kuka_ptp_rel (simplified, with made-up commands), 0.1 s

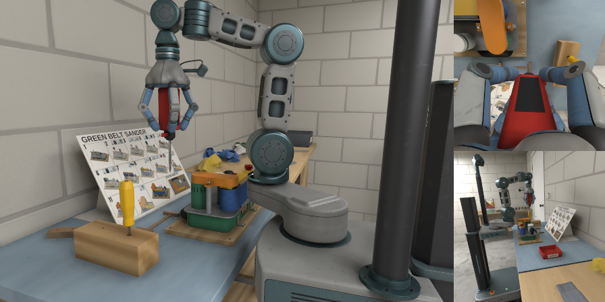R joints 40 -60 -13 97 1 95 -22, 433 -15 309, 1 0 -100, 75 66 1, 48, tips 0 -35 156, 34 0 157, 0 32 156, -33 0 157. Torso joints 572. Base. Camera 64 668 370, 29 -94 -17, -95 -30 1

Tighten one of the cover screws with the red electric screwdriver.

PTP_REL {A1 2.68, A2 0.01, A3 -2.76, A4 1.63, A5 -0.27, A6 1.16, A7 -2.43}
GRIP(33.2)
